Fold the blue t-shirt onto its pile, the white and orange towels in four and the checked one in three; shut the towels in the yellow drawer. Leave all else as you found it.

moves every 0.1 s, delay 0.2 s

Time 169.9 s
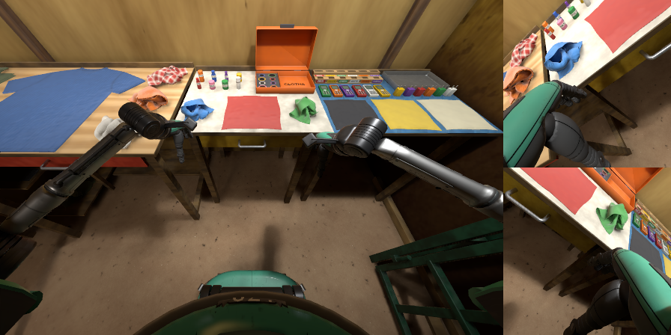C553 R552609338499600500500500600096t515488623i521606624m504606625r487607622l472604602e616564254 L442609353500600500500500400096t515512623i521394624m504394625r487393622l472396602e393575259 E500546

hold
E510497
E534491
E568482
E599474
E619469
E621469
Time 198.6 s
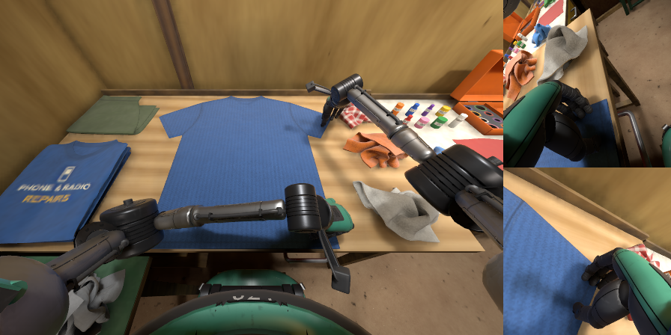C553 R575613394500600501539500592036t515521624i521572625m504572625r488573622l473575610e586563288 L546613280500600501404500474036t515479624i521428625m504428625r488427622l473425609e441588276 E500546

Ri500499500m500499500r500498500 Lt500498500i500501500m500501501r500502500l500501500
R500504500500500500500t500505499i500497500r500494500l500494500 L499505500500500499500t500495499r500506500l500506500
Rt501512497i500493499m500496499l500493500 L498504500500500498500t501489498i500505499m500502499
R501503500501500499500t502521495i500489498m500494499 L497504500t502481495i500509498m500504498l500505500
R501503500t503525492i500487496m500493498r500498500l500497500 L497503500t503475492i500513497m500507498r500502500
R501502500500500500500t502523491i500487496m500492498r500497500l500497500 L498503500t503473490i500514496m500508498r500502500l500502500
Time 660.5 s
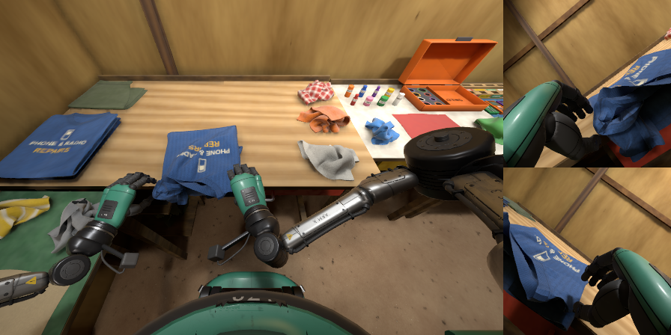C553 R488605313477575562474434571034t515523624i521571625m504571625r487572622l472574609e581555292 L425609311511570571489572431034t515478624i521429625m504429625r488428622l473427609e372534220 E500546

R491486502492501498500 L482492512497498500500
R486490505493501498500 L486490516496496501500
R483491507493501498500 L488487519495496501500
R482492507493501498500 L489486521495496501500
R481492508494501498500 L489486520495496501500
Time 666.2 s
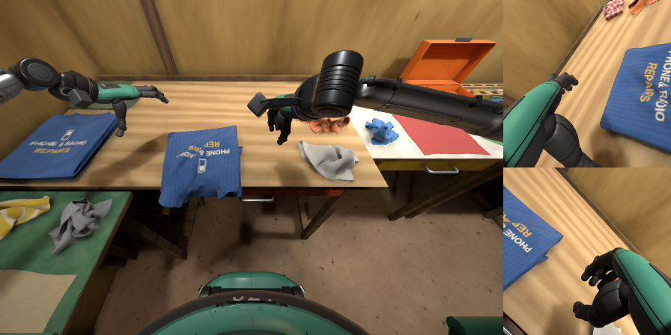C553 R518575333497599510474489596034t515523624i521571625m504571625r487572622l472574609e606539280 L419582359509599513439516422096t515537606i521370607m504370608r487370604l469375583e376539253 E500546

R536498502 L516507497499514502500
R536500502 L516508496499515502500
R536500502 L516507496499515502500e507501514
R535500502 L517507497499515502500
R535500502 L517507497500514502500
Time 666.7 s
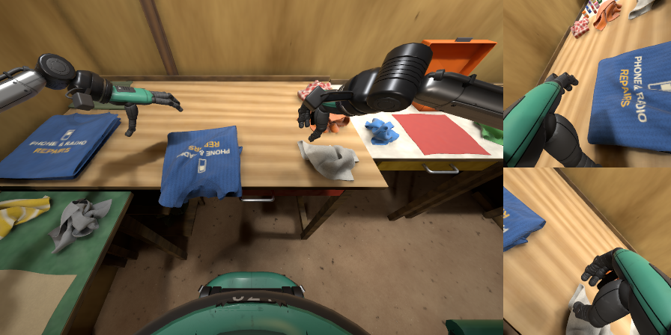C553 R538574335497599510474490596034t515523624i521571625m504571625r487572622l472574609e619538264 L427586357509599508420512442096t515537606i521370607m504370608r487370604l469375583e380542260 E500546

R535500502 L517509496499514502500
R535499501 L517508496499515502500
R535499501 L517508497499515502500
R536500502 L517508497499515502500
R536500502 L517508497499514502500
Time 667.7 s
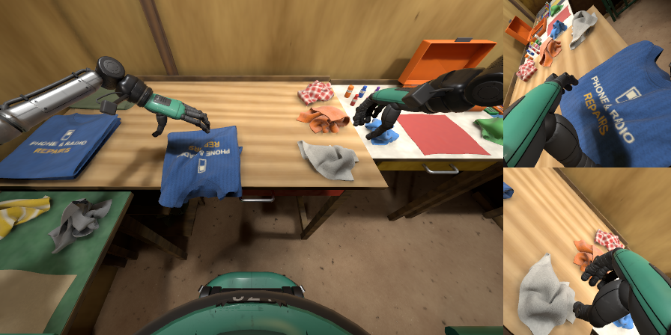C553 R576574337497599510474489596034t515523624i521571625m504571625r487572622l472574609e628534237 L445595354504600502400504493096t515537606i521370607m504370608r487370604l469375583e390546275 E500546

R534500501 L516507497499514502500
R531500501 L515506497499513501500
R525500501 L512505497500511501500
R517499501 L508504498500507501500
R509499500 L504502499500504501500
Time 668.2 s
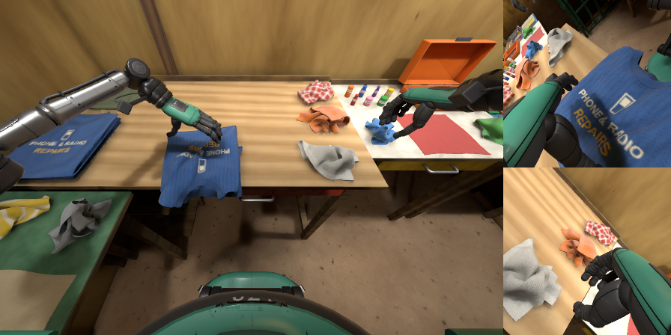C553 R593574338497599510474489596034t515523624i521571625m504571625r487572622l472574609e629532230 L454598352501600500402501518096t515537606i521370607m504370608r487370604l469375583e398547283 E500546

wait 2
R500500500
hold
L500501500
L500503499
L500507499
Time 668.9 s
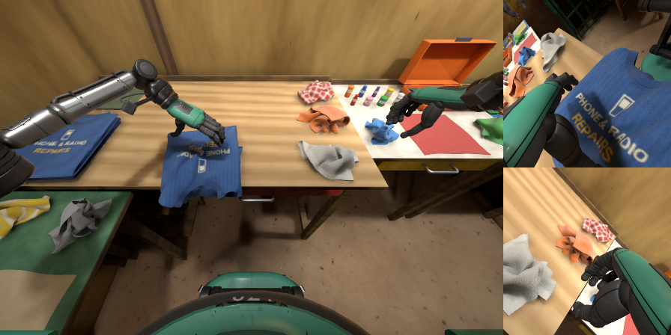C553 R597574338497599510474490596034t515523624i521571625m504571625r487572622l472574609e629532229 L455599351500600500403500523096t515537606i521370607m504370608r487370604l469375583e401548284 E500546

L500511498
L501515498
L501517497
L501518497
L500518498
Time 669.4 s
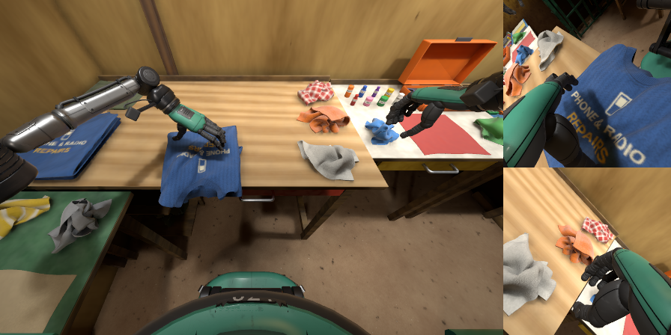C553 R597574338497599510474490596034t515523624i521571625m504571625r487572622l472574609e629532229 L455604351500600500403500523096t515537606i521370607m504370608r487370604l469375583e401550284 E500546

L500517498
L500513498
L500510499
L500508500
L500507500
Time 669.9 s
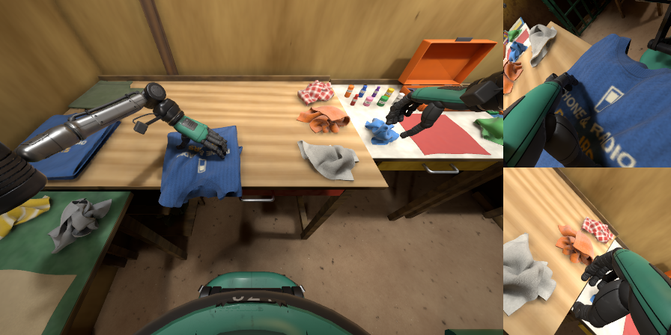C553 R597574338497599510474490596034t515523624i521571625m504571625r487572622l472574609e629532229 L456613350500600500403500523096t515537606i521370607m504370608r487370604l469375583e401554283 E500546

L500506499e501499501
L500505499
L500504500
hold
hold
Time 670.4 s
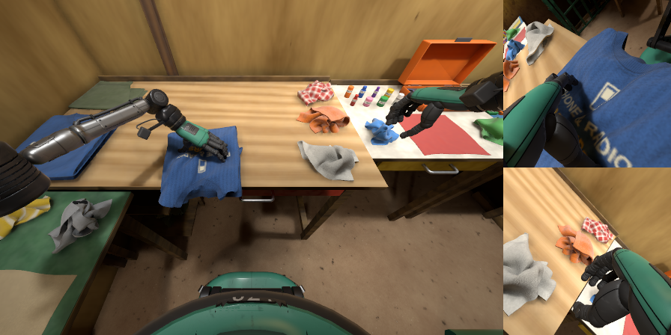C553 R597575338497599510474489596034t515523624i521571625m504571625r487572622l472574609e629532229 L456617350500600500403500523096t515537606i521370607m504370608r487369604l469375583e402554283 E500546

Lm501500500
Lt500499501
hold
Li499501501
Lm500500501
L500502501
L500502502r501500501
L499503504
L498503507
L498503512500499500500
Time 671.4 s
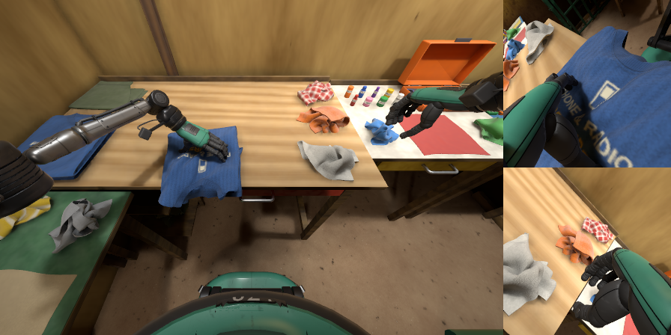C553 R597575338497599510474489596034t515523624i521571625m504571625r487572622l472574609e629532229 L456618350500600500403500523096t516536606i521370607m505369608r488369604l469375583e403555284 E500546

L497503517i500501500r499501500
L496503519500499501500
L497502519500498501500m498502501
L497502519m498503501
L496502519500498501500r499501501
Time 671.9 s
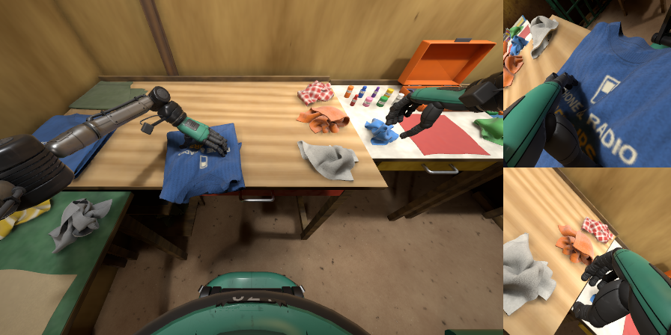C553 R597575338497599510474489596034t515523624i521571625m504571625r487572622l472574609e629532229 L455618358501600500403501522096t516536606i521370607m505368607r488369604l469375583e409555288 E500546

L495502518500496501500i501501501m498503502
L495502516500493501500t498499501
L495502513500490502500t498499500m498503502
L494502512500487502500
L493502511501485501500m497504502r499501501
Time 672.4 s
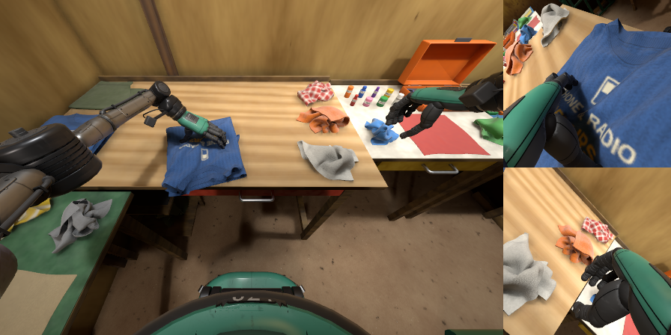C553 R597575338497599510474489596034t515523624i521571625m504571625r487572622l472574609e629532229 L453618366501600499401501515096t515536606i521371607m505369608r488369604l469375583e419554293 E500546

L493503511501484501500
L493502511500485501500i501500500
L493502511500485501500r499500500
L493503510500484501500t501500501e490498496
L493503509500484501500e488497496
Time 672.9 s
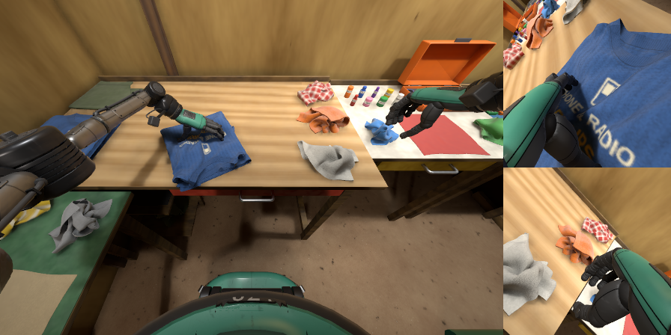C553 R597575338497599510474489596034t515523624i521571625m504571625r487572622l472574609e629532229 L450618372501600500401501489096t514536606i521371607m504369608r488369605l469375583e416555292 E500546

L493502506500485501500
L493503504499485501500
L493503503499484501500t502500500m498504502
L493503502500484501500i500499500
L493503501500485501500
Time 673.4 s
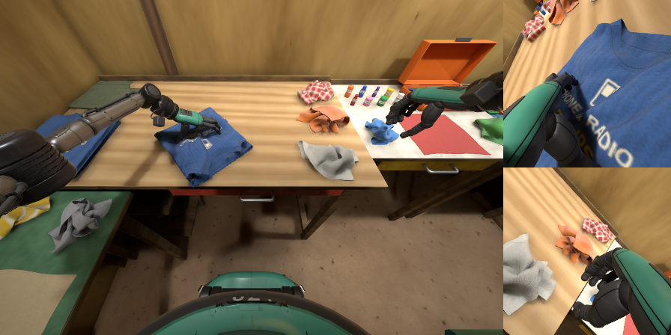C553 R597574338497599510474489596034t515523624i521571625m504571625r487572622l472574609e629532229 L447618375501600500407501463096t514536606i521371607m504369608r487369605l469375583e410554289 E500546

L492503502499485501500
L492503502499485501500
L492503501499484501500m499504503
L493503501499485501500
L493503501499487501500i501501500
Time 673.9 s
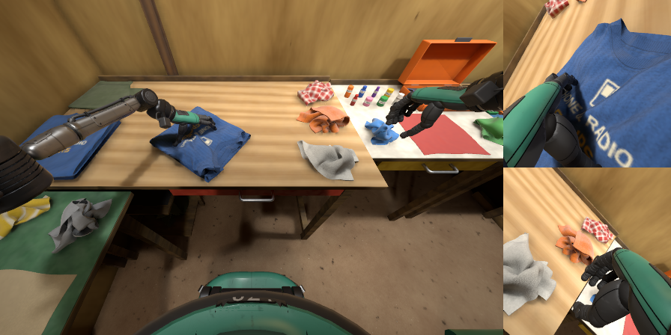C553 R597574338497599510474489596034t515523624i521571625m504571625r487572622l472574609e629532229 L444618376501600501420501440096t515536606i521370607m504370608r487369605l469375583e403553285 E500546

L495503501499490501500
L496503501499493501500r499501500
hold
hold
Lm498503502
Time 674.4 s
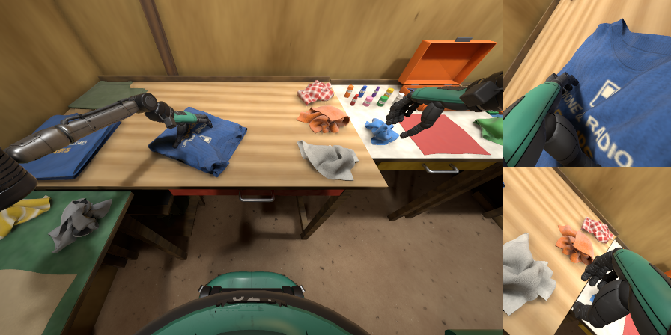C553 R597574338497599510474489596034t515523624i521571625m504571625r487572622l472574609e629532229 L442618377501600501432501427096t515536606i522370607m504370609r487370605l469375583e399552283 E500546

Li499500500
Lt502500500
Lr500499500
hold
Lm498503501r501500500
Lr501500500
Lt500499500
L498503499
Lt500499501
hold
Li501500500
Lm498502502
hold
Lr500501500
Li500500501m498503502
hold
hold
hold
Lt500501500
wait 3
Lt500499500i500501500
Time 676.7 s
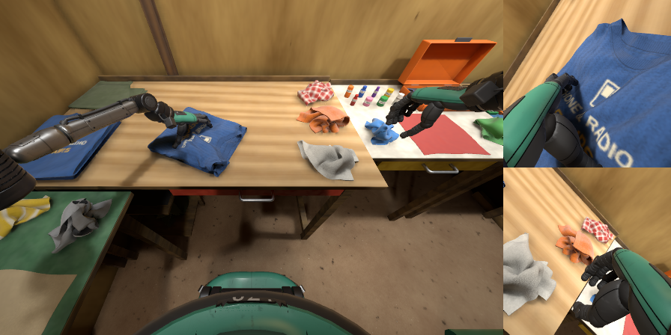C553 R597574338497599510474489596034t515523624i521571625m504571625r487572622l472574609e629532229 L442618377501600501432501427096t515537606i521370607m504369608r488369604l469375583e399552282 E500546

hold
L497503499499497501500
L496503499499494501500t501499500
L495503498499491501500
L494503497499488500500e493492497
L493503497498487500500
L492503497498486501500t501500500
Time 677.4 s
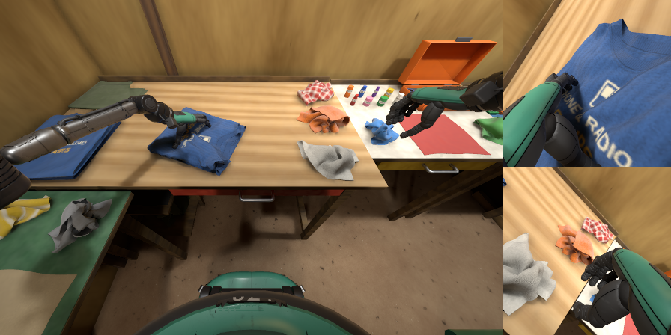C553 R597574338497599510474489596034t515523624i521571625m504571625r487572622l472574609e629532229 L441618377500600501437501422096t515536606i521370607m504369608r488369604l469375583e398551281 E500546

L493503497499485501500
L492503497499484501500
L492503497499485500500
L492503497498485500500
L492503497498485501500
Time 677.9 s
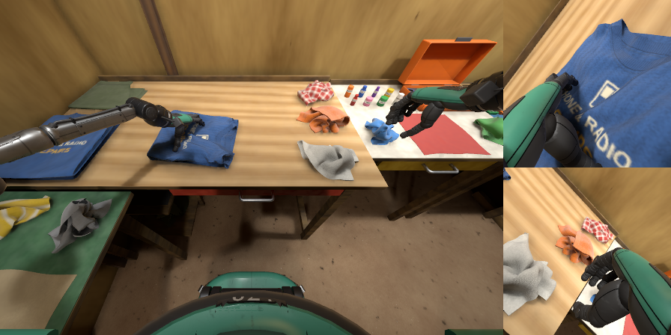C553 R597574338497599510474489596034t515523624i521571625m504571625r487572622l472574609e629532229 L439618375500600501458501409096t515536606i521370607m504369608r488369604l469375583e394547279 E500546

L493503496499485501500t501501499
L492503495499485501500
L492503495498485500500
L493503495498485500500m498504501
L493503495499485500500
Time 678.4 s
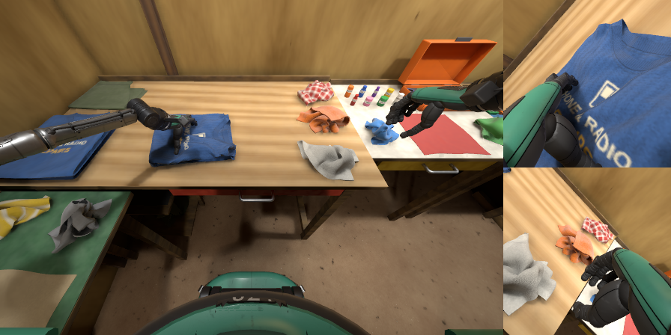C553 R597574338497599510474489596034t515523624i521571625m504571625r487572622l472574609e629532229 L435618374500600502483502401096t515537605i521370607m504369608r488369604l469375583e392547277 E500546

L492503495499484500500
L492503495498484501500
L493503495498485501500t501501499i500500499m499502502r500499500e502498502
L493503495499485500500
L493503495499485500500r500499501
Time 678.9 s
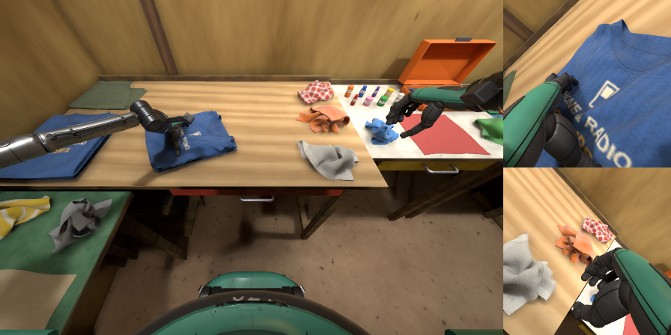C553 R597574338497599510474489596034t515523624i521571625m504571625r487572622l472574609e629532229 L432618372500600501509501400096t515537605i521371607m504371608r488370604l469375583e391547276 E500546

L492503495498485500500i500499500r500500501
L492503495498485500500i500500501
L492503494499485500500
L493503494499485500500r499501500
L492502494498485499500
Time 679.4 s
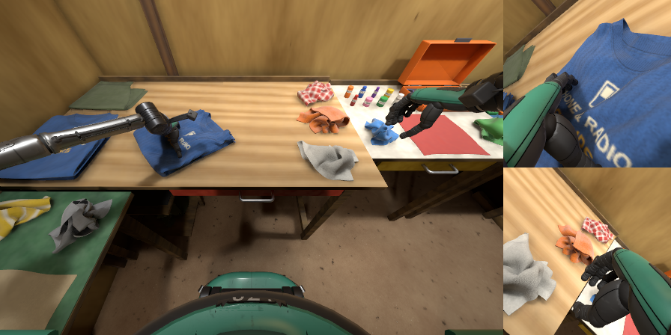C553 R597575338497599510474490596034t515523624i521571625m504571625r487572622l472574609e629532229 L429618370500600501534501406096t515537605i521370606m504370608r488368605l469375583e392548276 E500546

L492502494498485499500
L491503494499485500500m498502502
L492503494499485500500
L492503494499484500500t500500499e504499505
L491503494499484499500
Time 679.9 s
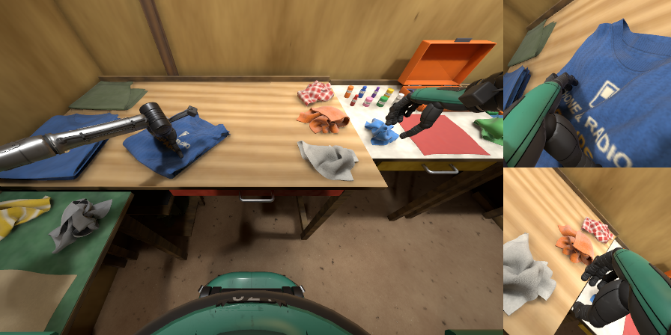C553 R597575338497599510474489596034t515523624i521571625m504571625r487572622l472574609e629532229 L425618367500600501557501418096t515537605i521370607m504370608r487369604l469375583e392549277 E500546

L491502495498485499500
L492502494498485499500t501501499r500501500
L492503494499485500500
L491503494499485500500
L491503494499485499500
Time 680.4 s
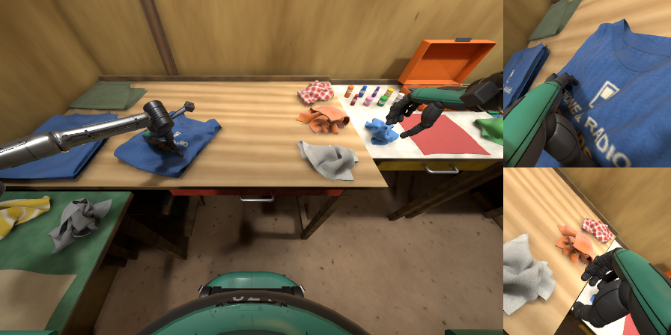C553 R597574338497599510474489596034t515523624i521571625m504571625r487572622l472574609e629532229 L421618365500600501577501436096t514536605i521370607m504370608r487369604l469375583e394548279 E500546

L492502494499485499500
L492502494499485499500t502501499
L491503494499485499500r500499500
L490503494499485499500
L489502494499487499500m498502501
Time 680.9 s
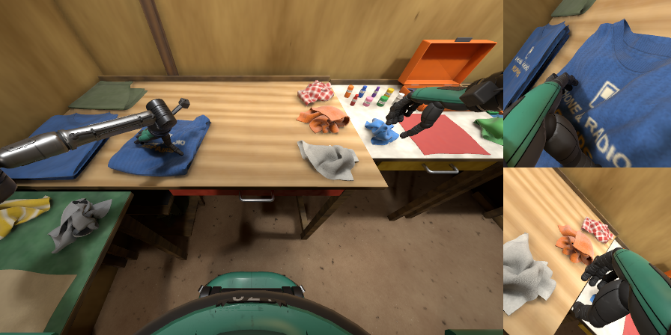C553 R597575338497599510474489596034t515523624i521571625m504571625r487572622l472574609e629532229 L417618362499600501591501457096t515537605i521370607m504370609r487370604l469375583e396550280 E500546

L487502495499490499500
L484503495499494499500t500501499e496497497
L485503496500497499500
L489502497500498499500
L492503497m498500500
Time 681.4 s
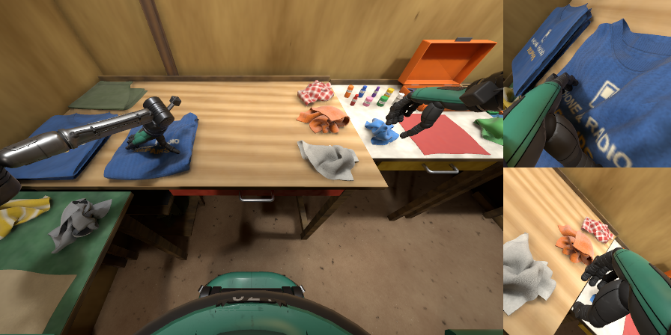C553 R597575338497599510474489596034t515523624i521571625m504571625r487572622l472574609e628532229 L411618359499600500597501475096t516537605i521370607m504371609r488369604l469375583e396550280 E500546

hold
Lt499501499
Lm499500501
hold
Lm499500501
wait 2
Lm500499500
hold
L499502499
L499499499
L498496499t499500500
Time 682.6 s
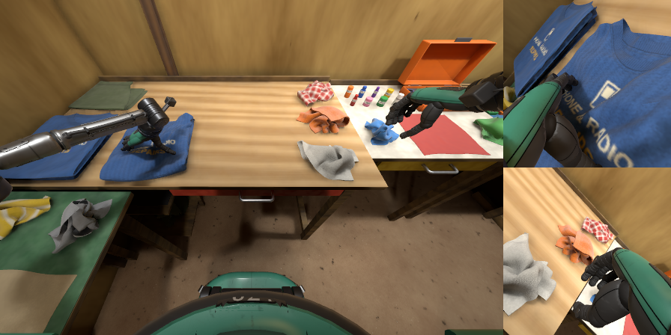C553 R597575338497599510474489596034t515523624i521571625m504571625r487572622l472574609e629532229 L408618359499600501597501477096t515537605i521370607m503369608r488369604l469375583e395549279 E500546

L498491499
L498486499t500500501
L498482498500501499500t500499501m500501500
L497480497t501499501
L495481495500502500500
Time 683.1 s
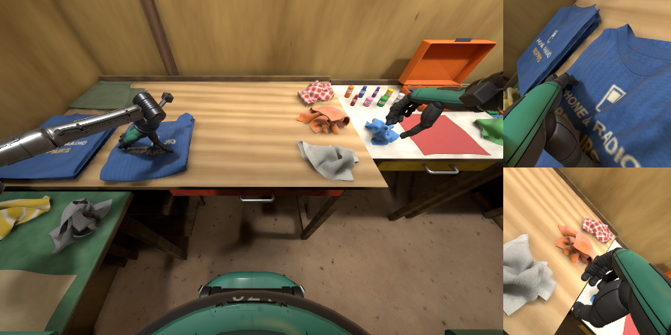C553 R597575338497599510474490596034t515523624i521571625m504571625r487572622l472574609e629532229 L408614358500600500597500477096t515537605i521370607m503369608r488369604l469375583e394548278 E500546

L493482493500503500500m501500500
L489484489500507501500
L486485485500510502500
L483487482501512502500
L481487482501512501500
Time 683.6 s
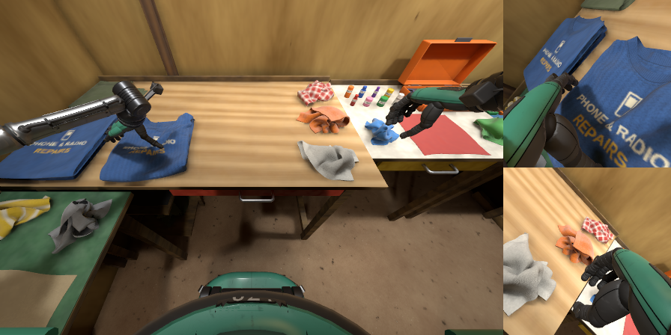C553 R597575338497599510474490596034t515523624i521571625m504571625r487572622l472574609e629532229 L404604354499600500595501469096t515536606i521370607m504370608r488369604l469375583e388544273 E500546

L480488481501512501500
L480488480501512502500
L480488479501511502500
L481488480500511501500
L482489482500511501500
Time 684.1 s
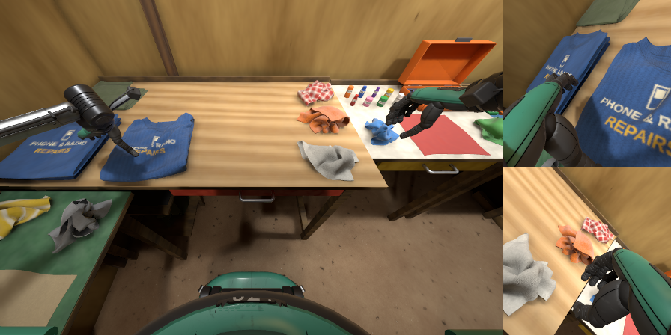C553 R597575338497599510474490596034t515523624i521571625m504571625r487572622l472574609e629532229 L393597344496600503585506448096t515536606i521370607m504370608r488369604l469375583e377540256 E500546

L484490484501510501500
L488492488501507501500
L493495492500504501500
L497498497
hold
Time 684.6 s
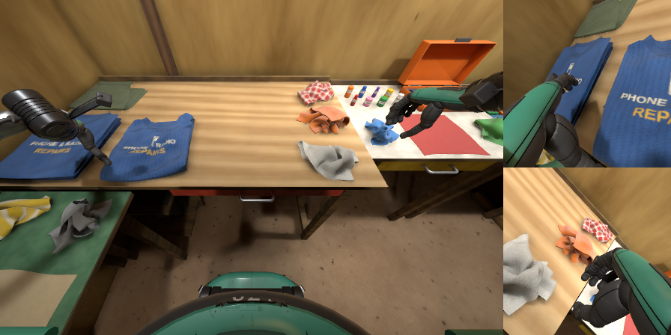C553 R597575338497599510474489596034t515523624i521571625m504571625r487572622l472574609e629532229 L385592336494600505575508435096t515536606i521370607m504370608r488369604l469375583e372536239 E500546

L499500500
hold
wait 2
Lt500499501i500501501
Lt500495505i500506506m500503503r500502502
Lt501488511i500512511m500511509r500507507l501503504
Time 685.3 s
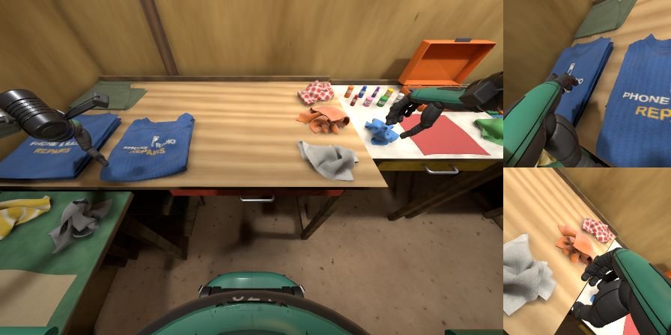C553 R597575338497599510474490596034t515523624i521571625m504571625r487572622l472574609e629532229 L384592335494600505575508434096t515536606i521370607m504370608r488369604l469375583e372535238 E500546

Lt499481514i500518513m500514512r500514511l502510511
Lt499482512i500516511m500516512r500516512l501513514
Lt502487507i500511506r500517511l502515514
Lt502493503i500507503m500511505l501510508
Lt500497501i500504502r500507504l501507505
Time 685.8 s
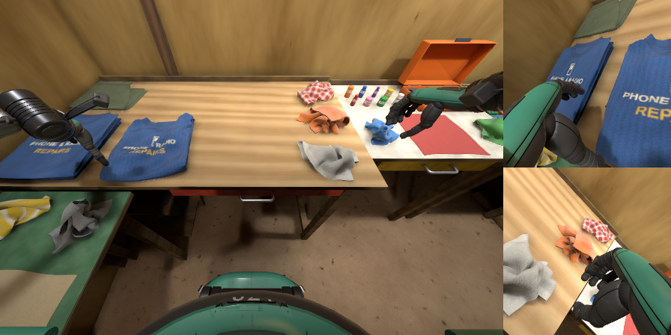C553 R597575338497599510474490596034t515523624i521571625m504571625r487572622l472574609e629532229 L384592335494600505575508434096t515517621i521388622m504385621r488383616l471386595e372535238 E500546

Lr500503501
Ll500502501
hold
hold
L501500500
Ll500501501 B500500501
